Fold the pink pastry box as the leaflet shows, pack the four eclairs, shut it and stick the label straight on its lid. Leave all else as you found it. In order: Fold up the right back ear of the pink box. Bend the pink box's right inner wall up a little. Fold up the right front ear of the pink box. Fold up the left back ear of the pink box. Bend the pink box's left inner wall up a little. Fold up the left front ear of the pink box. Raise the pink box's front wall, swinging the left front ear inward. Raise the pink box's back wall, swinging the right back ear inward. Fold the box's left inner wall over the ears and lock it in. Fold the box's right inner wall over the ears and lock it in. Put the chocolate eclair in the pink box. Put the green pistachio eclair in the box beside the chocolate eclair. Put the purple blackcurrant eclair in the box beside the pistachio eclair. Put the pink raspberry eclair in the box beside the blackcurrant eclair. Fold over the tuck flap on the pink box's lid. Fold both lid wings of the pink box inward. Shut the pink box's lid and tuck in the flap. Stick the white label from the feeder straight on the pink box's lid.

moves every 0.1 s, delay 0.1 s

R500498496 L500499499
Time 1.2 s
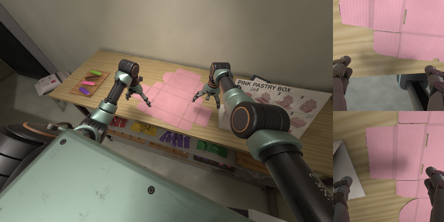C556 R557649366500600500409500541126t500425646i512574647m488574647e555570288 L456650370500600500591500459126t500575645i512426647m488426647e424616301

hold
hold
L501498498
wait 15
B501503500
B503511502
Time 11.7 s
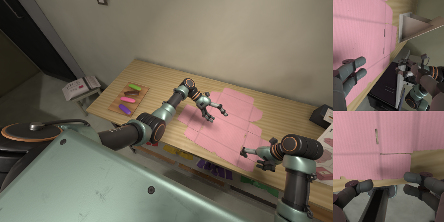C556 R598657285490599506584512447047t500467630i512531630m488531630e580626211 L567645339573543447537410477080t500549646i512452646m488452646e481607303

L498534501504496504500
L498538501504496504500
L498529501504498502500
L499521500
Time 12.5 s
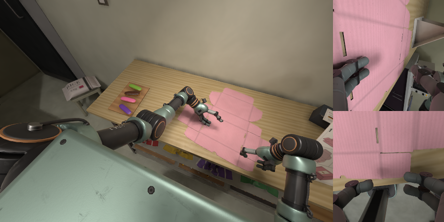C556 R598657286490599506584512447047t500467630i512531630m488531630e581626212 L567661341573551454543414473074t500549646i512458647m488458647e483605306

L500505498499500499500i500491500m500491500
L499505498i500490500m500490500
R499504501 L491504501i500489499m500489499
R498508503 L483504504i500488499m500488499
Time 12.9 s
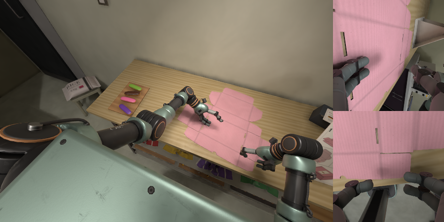C556 R598658286490599506584512447047t500467630i512531630m488531630e580626212 L567661341573551454543414473075t500550645i512457647m488457647e482606306

R496510503 L476503507i500487499m500488499
R495509503501500500500 L473503508m500487499
R495509503 L472502508i500486498m500486498
R496509503 L474503507m500486498
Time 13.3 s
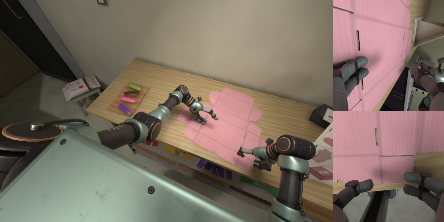C556 R597662287489599507584513447047t500467630i512531630m488531630e576627212 L558661344573550454542413473078t500550645i512455647m488455647e476609305

R496510503 L483505504i500487498
R496509503 L491507501i500487498m500487498
R498505501
Lm500486498
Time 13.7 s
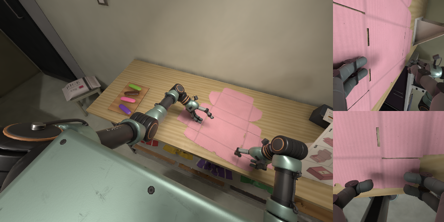C556 R596666289489599507584513447047t500467630i512531630m488531630e574628213 L555661346574550454541413473078t500549645i512454647m488454647e474610306

R499500501 Li500486498m500485498
Li500485498
R502499504 L495505500m500484498
R516499517 L498495503
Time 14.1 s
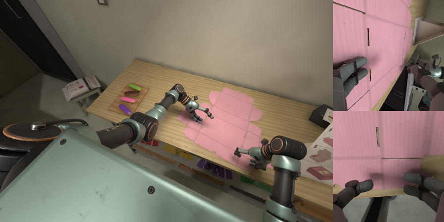C556 R596666289489599507584513447047t500467630i512531630m488531630e574628214 L555661346574550454542413473078t500549645i512454647m488454647e475609307

R531500532 L501486507i500485498m500484498
R539500540500501500500 L502487507
R542499541 L501492503i500499500m500498500
R541499540 Li500509501m500509501
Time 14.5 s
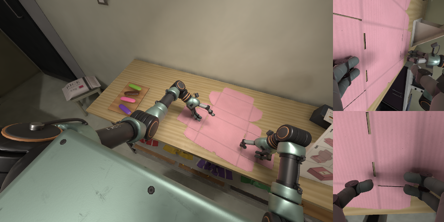C556 R611667303489599506584513447047t500467630i512531630m488531630e583623228 L556657347573550454542413474092t500549645i512440645m488439645e475608306

R540499538 Li500511502m500512502
R537499537 Li500509501m500510501
R535499535
R527505531
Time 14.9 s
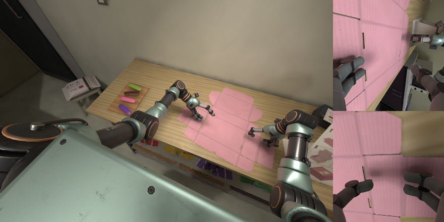C556 R627667319489599506584513447047t500467630i512531630m488531630e591611248 L556657347573550454542413473081t500549646i512451646m488451646e475609306

R516514524
R508520519
R498515515
R487505512
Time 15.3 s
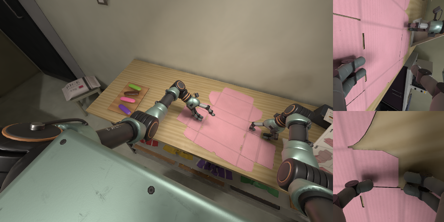C556 R632673328489599506584513447047t500467630i512531630m488531630e594599260 L556657347573550454542413474081t500549646i512451646m488451646e475609306

R480500511
R478500511i500501501
R477500512
R478500511m500501501
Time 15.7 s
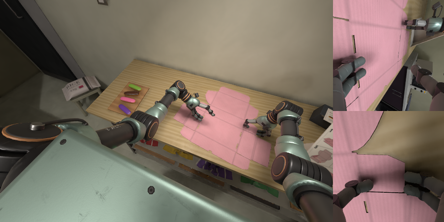C556 R624673334490599507584512447048t500467630i512532630m488532630e589600263 L556657347573550454542413473081t500549646i512451646m488451646e475609306

R484500508 L499503499
R492500502 L499509499
R497500499m500500501 L499513499
L499513499
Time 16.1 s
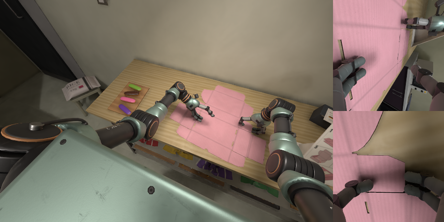C556 R621673336490599507584512447048t500467630i512532631m488533631e587600264 L556660347573549453542413474080t500549646i512452646m488452646e475607308

L499509499
hold
Rm500499500 Li500495500m500495500
Li500493500m500493500
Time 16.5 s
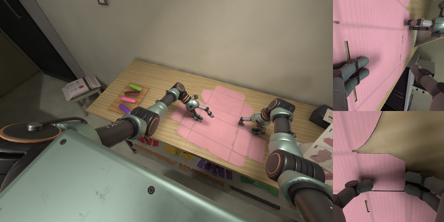C556 R621673336490599507584512447048t500467630i512533631m488533631e588600265 L556661348573551454543414473075t500550646i512458647m488458647e476606310

Li500491500m500491500
R498501501500499500500i500499500 Li500490500m500490500
R494502503500497500500m500499500 Li500489500m500489500
R493498504499497498500m500498500 Li500489499m500489499
R494492504498498496500 Li500489499m500489499
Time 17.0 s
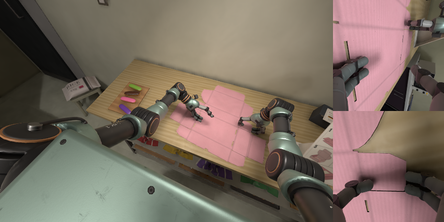C556 R620673337491599506585511449050t500467630i512534631m488534631e587599266 L556661349573551454544414473076t500550645i512456647m488456647e476606310

R491482506495499492500 Li500488499m500488499
R486471509493500489500i500496499 Li500487499m500487499
R493475504m500495499
R507490495500500500500i500494498m500493499 Li500486498m500487498
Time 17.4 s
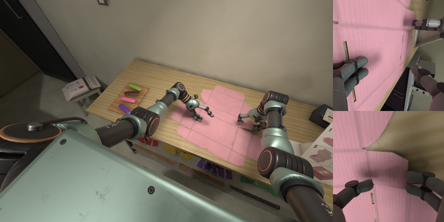C556 R618664339503600499586497449050t500467630i512534631m488534631e582600268 L556661349573551454543414473077t500550645i512455647m488455647e476606310

R516513490503500505500m500495499 Lm500486498
R513529493505500508500i500500499m500500499 Li500485498m500485498
R500527500504500508500i500501501m500502500 Li500485498
R489511508504500507500i500502501 Lm500486498
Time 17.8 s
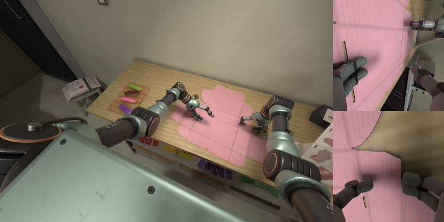C556 R621673336493600504586508449047t500467630i512531630m488531630e587600266 L556661349573551454543414473078t500549645i512454646m488454646e476606310

R483489512504500505500 Li500485499m500485499
R481471511503500504500
R475464513504500507500i500495499 Li500485499
R468467517505500511500i500493499m500493499
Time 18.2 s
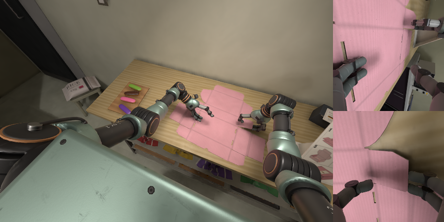C556 R615664341486599509585517450051t500467630i512535631m488535631e585601265 L556661349573551455543414473079t500549645i512453646m488453646e476606310

R467476518507500513500i500495499m500495499 Li500485499m500485499
R468485519509500515500i500496499m500496499
R469498518509500516500 Lm500484498
R471510517508500515500 Li500484498
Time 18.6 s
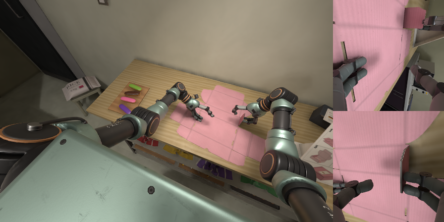C556 R601657348467592520579539453046t500467630i512530630m488531630e584601266 L556660349573551454543414473079t500549645i512453647m488453647e476606310

R475523515507500512500i500499500 Lm500484498
R481533512505500509500i500501501
R492515506i500502501m500500501 Li500483498m500483498
R502483499500500499500i500503501m500502501
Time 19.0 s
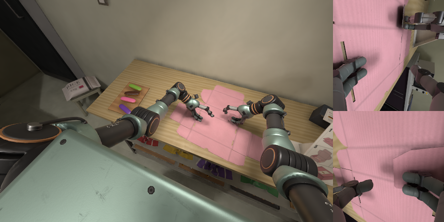C556 R593666353455585526573552456046t500467630i512530630m488530630e584597269 L556660349573550454543414473079t500549645i512453646m488453647e476606310

R510463494498500495500
R519461488495500491500i500502500m500502500
R527468481493500488500i500501500 Lm500483498
R530485472492500488500 Lm500483498
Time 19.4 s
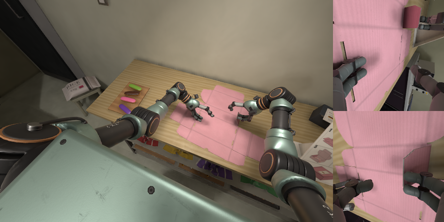C556 R600652348466591522579541454048t500467630i512532631m488532631e584602265 L556660349573550454543414473079t500549645i512453646m488453646e476606310

R530500464493500489500
R528512459494500492500 Li500483499m500482498
R525518457496500494500
R524520456496500494500
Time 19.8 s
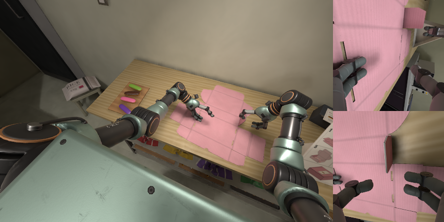C556 R612655332478596514583526451048t500467630i512533631m488532631e587609255 L556660349573550454543414473080t500549645i512452647m488453647e476606310

R524521455496499494500 Li500482498
R523520457496499494500
R523521457496500494500
R524520456496500494500
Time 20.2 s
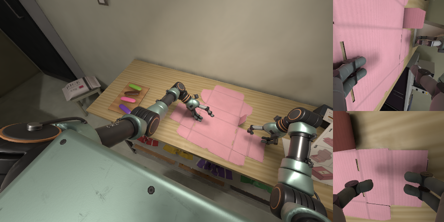C556 R622663313486599509585516450048t500467630i512533631m488532631e591616240 L556660349573550454542414473080t500549645i512452647m488452647e476606310

R521518460497500495500 Lm500482498
R512510478
R504504494499500499500
hold
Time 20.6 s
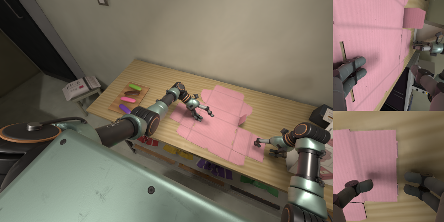C556 R628668302491599506586511450048t500467630i512533631m488532631e594618231 L556660349573551454543414473080t500549645i512452647m488452647e476606311

hold
hold
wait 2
R500501501
hold
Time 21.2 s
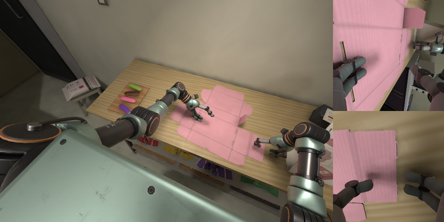C556 R628668302491599506586511450048t500467630i512533631m488532631e594618231 L556660349573550454542414473080t500549645i512452647m488452647e476606310

R500500501
hold
R500500501
R499508503
R497519506
R492519509
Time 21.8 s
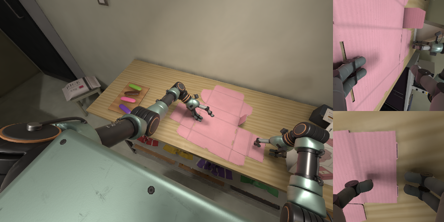C556 R628671303491599506586511450048t500467630i512533631m488532631e592618232 L556660349573550454542414473080t500549645i512452647m488452647e476606310

R487509510
R488499507499500498500
R492493504497500496500i500499501
R492485504495500493500i500497500
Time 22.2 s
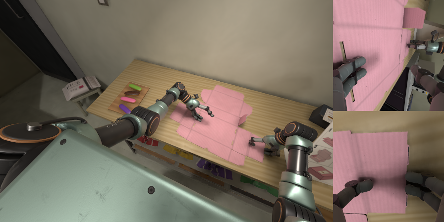C556 R625673306494600504586508450051t500467630i512535631m488535631e589619235 L556660349573551454543414473080t500549645i512452647m488452647e476606311

R489477507494500489500i500496499m500496499 Li500483498
R483474510497500494500i500494499m500494499
R477475513502500504500i500493498
R472479517507500513500i500491497m500491498
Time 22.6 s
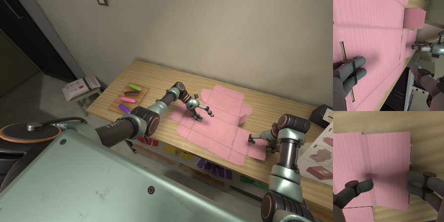C556 R621664308503600499586497449054t500467630i512538632m488538632e584620239 L556660349573551454543414473080t500549645i512452647m488452647e476606311

R467485519509500517500t500499501i500489499m500489499
R470486507508499515500i500486499m500486499
R480485487505499510500i500487500m500486500
R486491468m500492502 Li500486499
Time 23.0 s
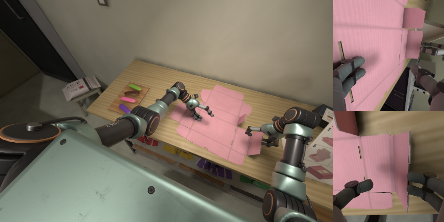C556 R611655311486599509585517450047t500466631i512530630m488531630e586620236 L556660349573551454543414472081t500549645i512451647m488451647e477605311

R487496461500500500500t500501498i500501500m500501500 Lm500483498
R482508459498500498500i500505500m500505500
R480516463497500497500
R481527475497500497500
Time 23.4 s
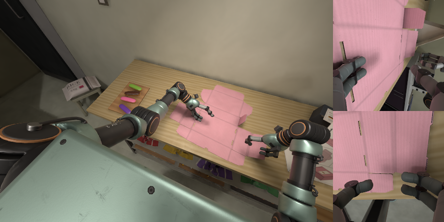C556 R605655296487599509585516450046t500467629i512530630m488530631e584624219 L556660349573551454543414472080t500549646i512452647m488452647e476606311

R484537488 Li500484498
R491530497499500499500m500501500
R497513500
hold
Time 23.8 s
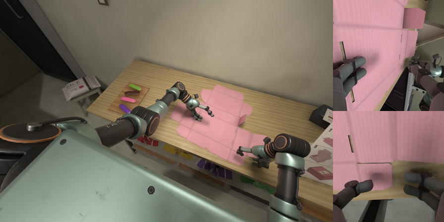C556 R600667290490599506586512450048t500467629i512532630m488532630e577627215 L556660349573551454543414473080t500549646i512452647m488452647e477605311

hold
R494513504
R487524508
R483520510 Li500485498
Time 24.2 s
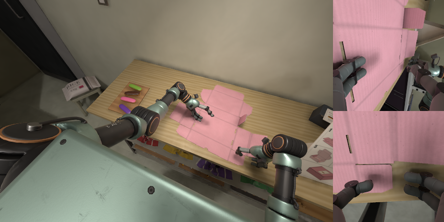C556 R598671292490599506585512449048t500467629i512532630m488532630e572629217 L556660349573551454543414473080t500549646i512452647m488452647e476605311

R485506510
R490496507499500498500t500500501
R493490504497500495500
R490479506495500491500i500496500m500496500
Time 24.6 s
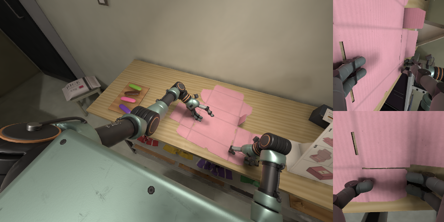C556 R593673294492600505586509449051t500467629i512536631m488536631e565630221 L556660349573551454543414472081t500549646i512452647m488452647e476605311

R488471508493500489500m500495500
R499480502497500495500i500493499m500493499 Lm500484498
R512497494501500502500i500492499m500492499
R517518490504500506500
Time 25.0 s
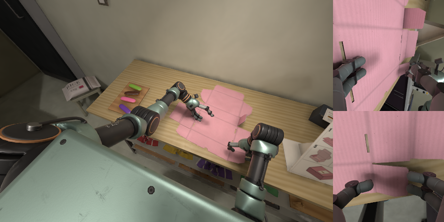C556 R593665294502600499586498449049t500467630i512533631m488533631e563629225 L557660349573550454542414473080t500549646i512452647m488452647e477605310

R510530494505500508500i500500499m500499500
R497523502504500508500i500502500m500502500
R486506509504500507500
R482483511503500505500
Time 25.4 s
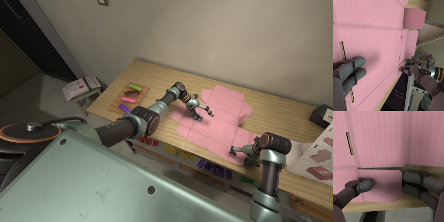C556 R594674294492600505586509449049t500467630i512533631m488533631e567629220 L556660349573551454543414472080t500549646i512452646m488452646e476605311

R481468512503500505500
R477463516505500507500i500493499m500493499
R471468519507499511500i500492499m500492499 Li500487499
R469478519508500514500i500495499m500495499
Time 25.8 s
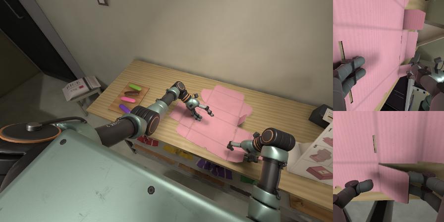C556 R586662299483598511584520450049t500467630i512534631m488533631e565629224 L556660350573551454543414472081t500549646i512451646m488451646e477605311

R468488519509500516500i500496499m500496499 Li500487499
R470502518509500515500 Lm500485499
R472514517508500514500
R478527513506500511500i500499500m500500499 Li500488500
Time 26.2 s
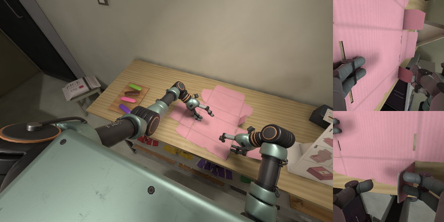C556 R574658306465591521579541453046t500467630i512530630m488530630e564629224 L556660349573551455543414472081t500549645i512451646m488451646e476605310

R484531509505500508500i500501500m500501500
R495506503502500503500m500502500 Lm500485499
R504476498500500499500m500502501
R513461493497500494500i500502501m500502501
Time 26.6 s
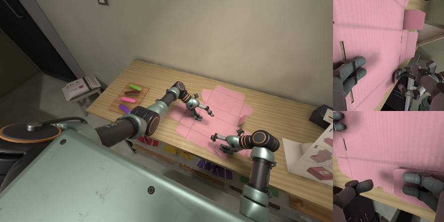C556 R567664310456585527573552456046t500467630i512530630m488530630e562630223 L556660349573551455543414472080t500549646i512452647m488452647e477605310

R518463489495500492500
R523471487496501490500
R526479486498501490500i500501500 Lm500485498
R517489490499501494500
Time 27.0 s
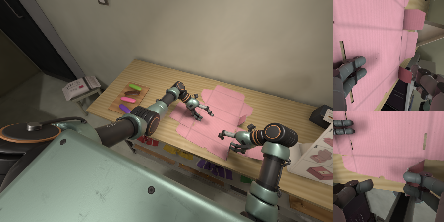C556 R575650305467592523579540453047t500467630i512531631m488532631e567629224 L556660349573551455543414472080t500549646i512452647m488452647e477605310

R508496496 Li500487499
hold
R500500500
hold
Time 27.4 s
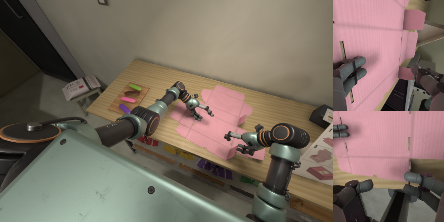C556 R578648303470593523580537453048t500467630i512532631m488532631e569629224 L556660350573551455543414472080t500549646i512452647m488452647e477606310

hold
R500494511501500502500t500498502i500503503m500503503 L497496495498499500500i500488498
R500488522502500504500t500497503 L493483496498498500500
R498484529502500506500i500504505m500504505 L488474500499497501500
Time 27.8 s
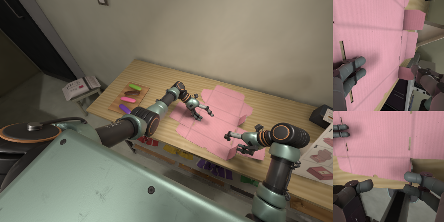C556 R578647306468592523579539453050t500466631i512534632m488533632e569628228 L555659349573552455544414473087t500549646i512446646m488445646e474609307

R495482532502500507500t500496505i500503505m500503505 L478476514501494503500i500504500m500502500
R491481536503499508500t500498503m500503504 L467485528502492506500i500509501m500511501
R483485539503495508500t500496506i500503505m500504505 L462491536502490508500i500510501m500513501
R473491541503492508500t500498503i500502503m500502503 L462492538502489508500m500509501
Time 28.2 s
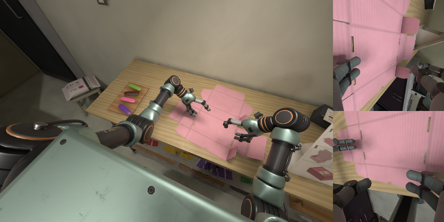C556 R576641318460588525575547455058t500462636i512537637m488537637e570624238 L547651355573556462550417476088t500549646i512445646m488443646e469612305

R465497540503490507500t500495507i500504507m500503506 L461493538503489508500
R461500538503488506500t500498503i500502503m500501503 L461492538503489507500
R461500536503488506500t500496505i500504505m500504505 L463492537503489507500m500501500
R463500534504488507500i500503503 L462492537503488507500
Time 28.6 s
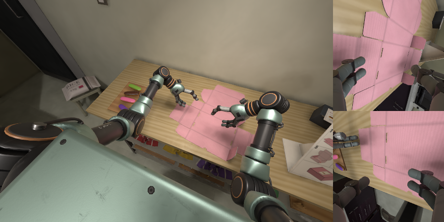C556 R560639336446582521576558469067t500458642i512542644m488541643e562616256 L529648373571566477564425483081t500549646i512451646m488451647e458610312

R476500521503493505500t500498503m500503503 L462493537503488508500
R491500507t500498501 L465493534503489507500
R500499499500500501500 L479495520502493504500
hold
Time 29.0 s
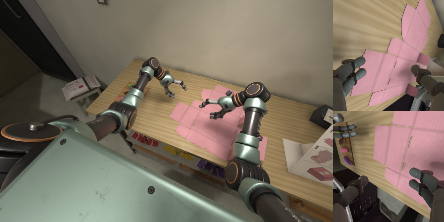C556 R552639344440578518574563477074t500454645i512545646m488545647e560612261 L514646388567574491573432491081t500549646i512451646m488452646e452606317

L501499499
hold
hold
hold
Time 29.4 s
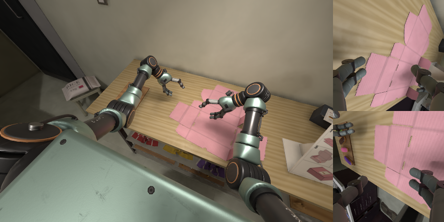C556 R552639344439577518574563477074t500454645i512545646m488545647e560612261 L514646389567574492574433492081t500549646i512451646m488452646e452606317

hold
R500499497
L501499497
hold
hold
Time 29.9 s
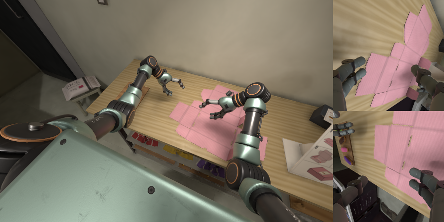C556 R552639344439577518574563477074t500454645i512545646m488545647e560613261 L514646389567574492574433492081t500549646i512451646m488452646e452606317

hold
B500502495
B501509482
B502517464
R499499499 B504525447
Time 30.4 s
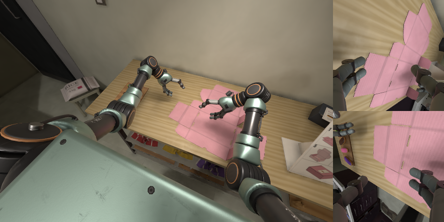C556 R552639344439577518574563477074t500454645i512545646m488545647e559613261 L513646389567574492574433492081t500549646i512451646m488452646e452606319

B504529439
B505530438
B504526445
B503519459
